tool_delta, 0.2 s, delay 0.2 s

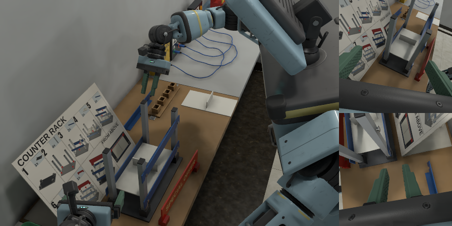R -82 775 1100, -22 81 -55, -93 0 37, 25. L -183 722 588, 7 40 91, 100 1 -8, 110. Base. Camera 986, 0 62 78, 100 1 0

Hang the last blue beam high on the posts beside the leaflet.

R418545523499507499500 L500500500 B500500500
